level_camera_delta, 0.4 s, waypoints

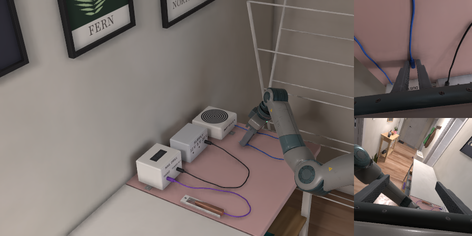R 575 590 1286, -60 29 -74, -79 -31 52, 128. L 202 1071 1542, -38 88 27, -59 0 -81, 19. Camera 1890, -3 52 85, 100 6 0

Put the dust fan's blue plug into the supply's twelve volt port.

R500500499500500500500 L500501500500500500485
